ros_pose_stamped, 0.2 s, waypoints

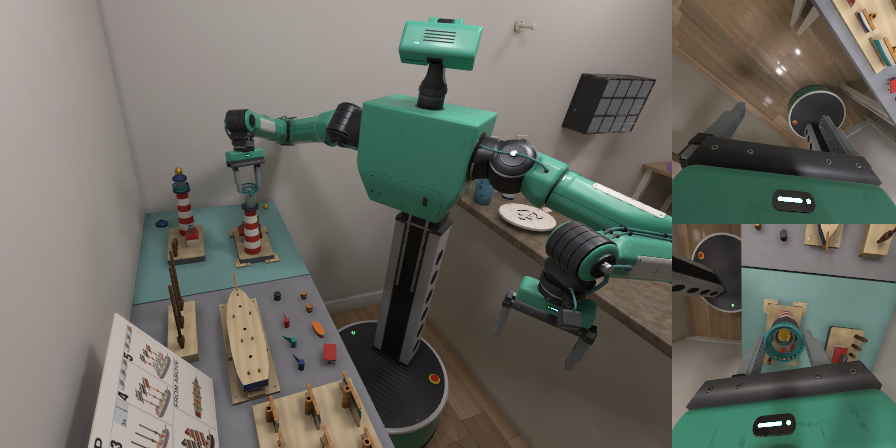R 297 -465 276, 7 20 -98, 95 -32 1, 55. L 443 420 291, 0 0 -100, 0 -100 0, 110. Base. Camera 1039 357 782, -73 -47 -50, -57 82 7
right_pose: {position: {x: 0.2971, y: -0.4647, z: 0.2757}, orientation: {x: -0.807, y: -0.581, z: -0.087, w: 0.059}}
right_gripper: {position: 0.0551}
left_pose: {position: {x: 0.4429, y: 0.4204, z: 0.2913}, orientation: {x: 1.000, y: 0.000, z: -0.001, w: 0.001}}
left_gripper: {position: 0.1100}
base: {forward: 0.0000, left: 0.0000, turn_left: 0.000}

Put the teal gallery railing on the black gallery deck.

right_pose: {position: {x: 0.2970, y: -0.4648, z: 0.2581}, orientation: {x: -0.807, y: -0.581, z: -0.088, w: 0.058}}
right_gripper: {position: 0.0509}
left_pose: {position: {x: 0.4427, y: 0.4205, z: 0.2913}, orientation: {x: 1.000, y: 0.000, z: -0.001, w: 0.001}}
